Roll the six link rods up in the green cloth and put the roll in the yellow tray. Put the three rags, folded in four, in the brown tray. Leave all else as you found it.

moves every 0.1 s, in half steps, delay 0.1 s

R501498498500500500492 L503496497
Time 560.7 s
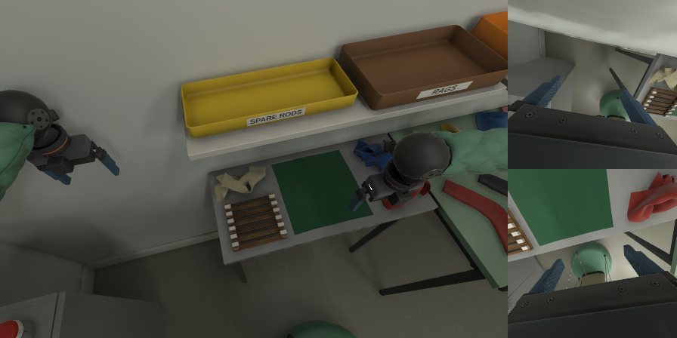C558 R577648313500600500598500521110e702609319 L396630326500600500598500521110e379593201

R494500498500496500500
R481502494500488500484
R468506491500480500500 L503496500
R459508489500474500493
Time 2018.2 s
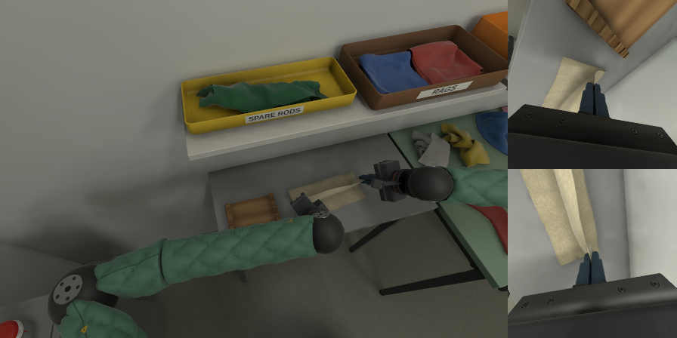C558 R586674344467580550475441577002e726614286 L535673322496578563439448560002e416631257

R507530474497496495500 L508530470492502506500
R506526478497496495500 L504526474493502505500
R503522484497498495500 L504522480495502506500
R502518489 L502520486495502503500
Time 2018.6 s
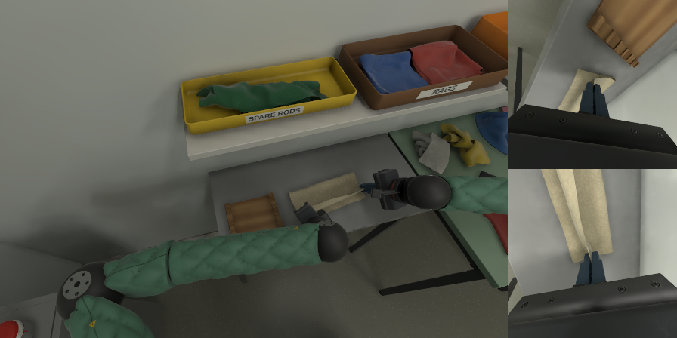C558 R588679340469582548471444577002e726616285 L537678317494580559442449563002e417633258

R502516491497500497500 L501516490496502502500
R501510493 L500510494
R501508496 L500508494499500502500
hold
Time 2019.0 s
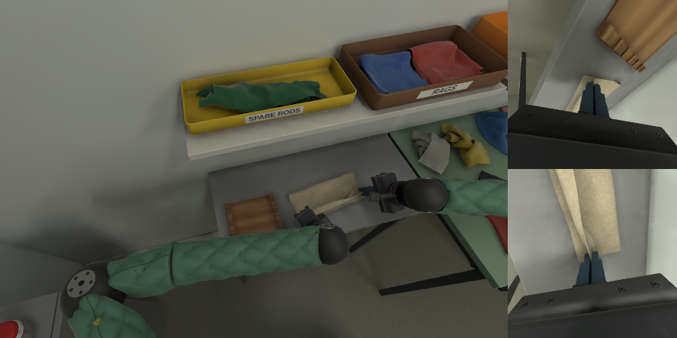C558 R588683339470583547471445578002e726617286 L537682316493582557443450565002e418634258

hold
hold
hold
R498496496 L500496497504502493500
R498494496 L500494497509504487500
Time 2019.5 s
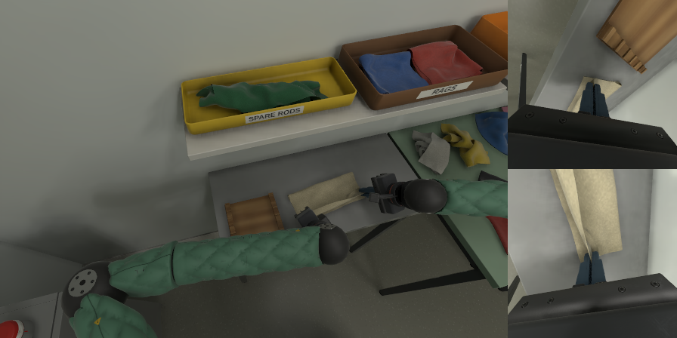C558 R588683339470583547471445579002e726618285 L537682316493582557443450565002e418634258

R498492493502500501500 L498492493513506479500
R500492494502500504500 L498488493515508476500
R501492493503500505500 L500488494517508475500
R501492493 L501490493518508473500
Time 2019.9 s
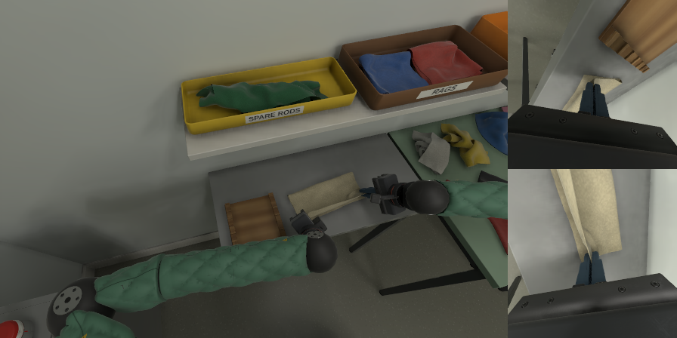C558 R588682338468582547472444578002e727618285 L537681315508576564439453563002e412637251

R500492494503500503500 L501490493517508475500
R500494494503500503500 L498490493515506476500
R500494494 L500490494513506479500
R500494494502498501500 L500492494509504484500
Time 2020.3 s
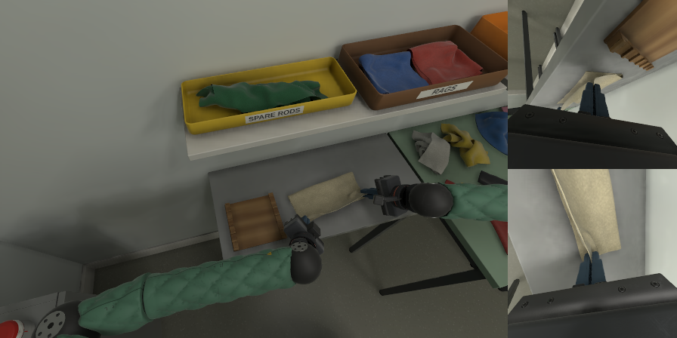C558 R589681337467580549473442577002e729618283 L538679314525565572433458561002e404644238

L498494496505502491500
L500496497
hold
hold
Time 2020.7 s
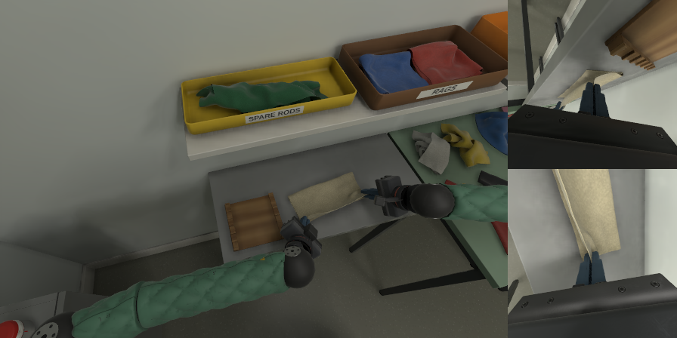C558 R589681337466580549473442577002e729618283 L538679313528562573432459561002e402645235

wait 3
R499496502500500500510 L497498500501500498510
R497494503 L496496502
R497494503 L495496503
R497492500500500500512 L494494500
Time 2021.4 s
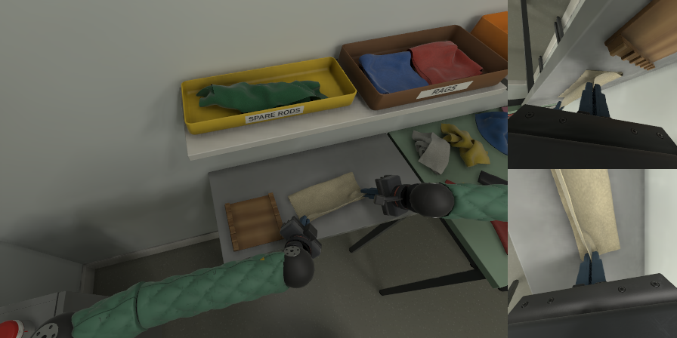C558 R589681337466580549473442577002e729618283 L537679314529562573432459561011e402645235

R500490497 L494494498
R502486494 L495492493500500500503
R505484491 L495488488
R506482490 L496486483
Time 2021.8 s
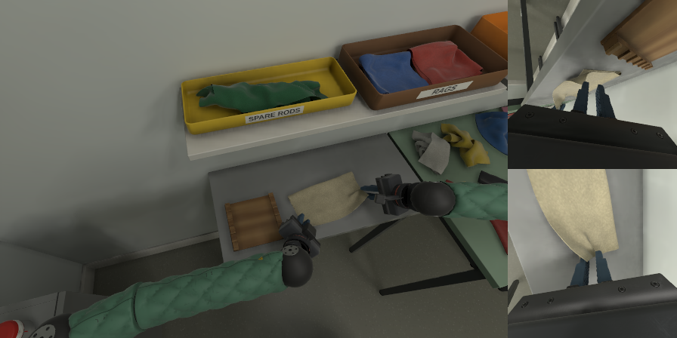C558 R589679337466580549473442577014e730617282 L536678314529562573432460561015e401644234

R506482487 L494484482
R505482488500500500505e501492498 L492484482500500500504
R502480489498496499500 L486478483498502499500
R499478492497490497508 L480474480495504496503
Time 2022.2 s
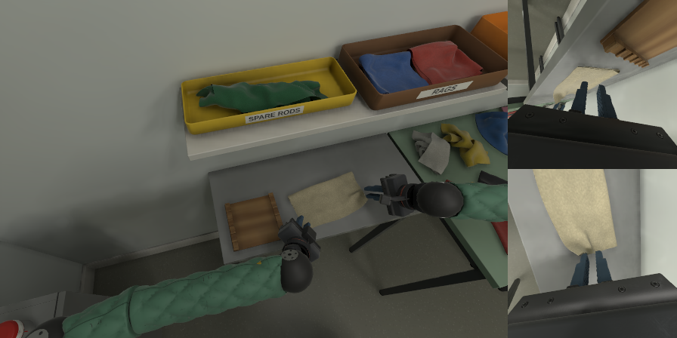C558 R590676335465580549473442577016e731615280 L535675310529562573432460561019e399642231

R498478490495484493500 L473468479492506493500
R498476490492478491503 L466462478489510491503
R496476489489472488500 L461456477489512488500
R496476489489468488500 L458456475488512487500
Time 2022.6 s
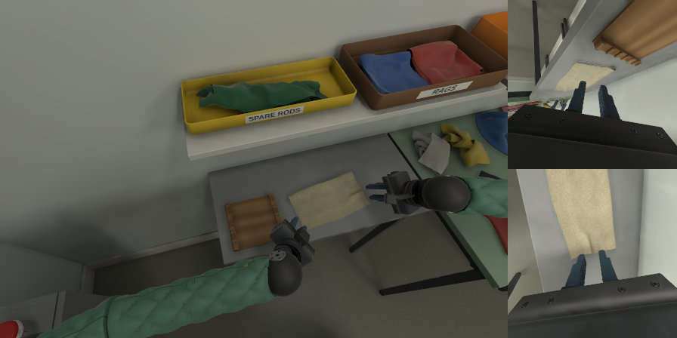C558 R590672333464583542463446575025e731613280 L530669307534564568433465566025e394636225

R496478489488468490500 L460458476488512487500
R498480490489470491505e487478512 L466462478488512487506
R499484492491476492500 L470466482489510488500
R498486493494482492500 L478474486491508492500
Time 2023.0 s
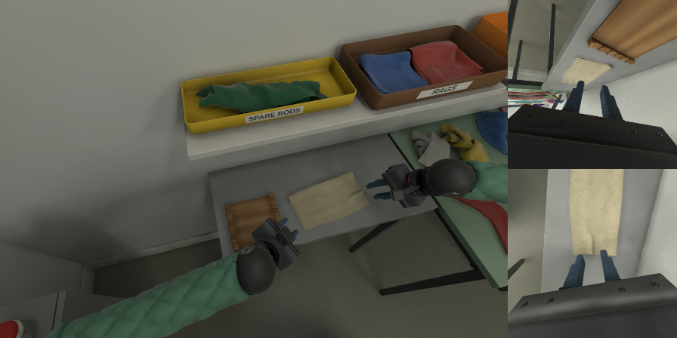C558 R590668331463589525441456568030e730607281 L522660302547566558437479575031e385625208

R498492496495490496500 L488486492
R500494497498496499500 L497494497498502499500
hold
hold
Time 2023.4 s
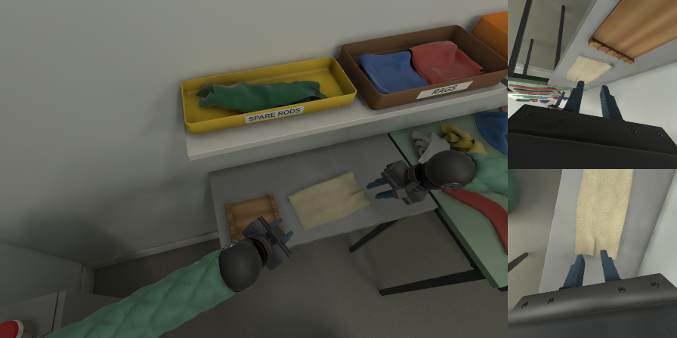C558 R589667331464591521436460565030e729607282 L519658301550567555439483577031e384624205

L500496497
hold
R501498498
R503500500
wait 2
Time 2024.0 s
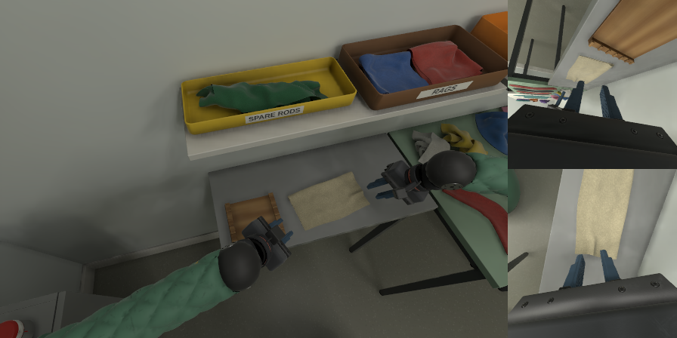C558 R590667331464591521436459565030e730607282 L519658301550567555439483577031e384623205

hold
R490498499502492494507
R483502501503486487513
R475504502504480483500
R472506502504478480514
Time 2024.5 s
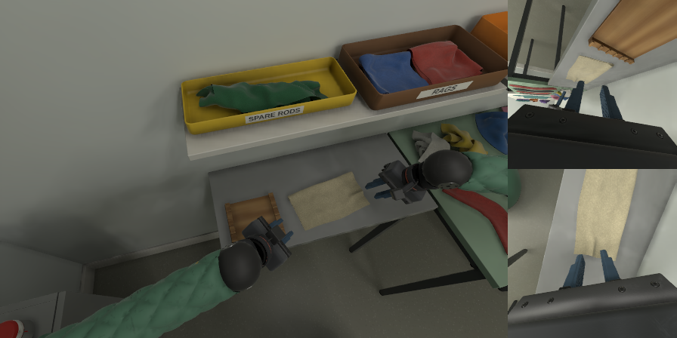C558 R588668331468593520429463560043e725606287 L519658301550567555439483577031e384623205

R470506504504474480500
R468508504504472477506
R468508504505472476500e431478552
R465508504507470477507
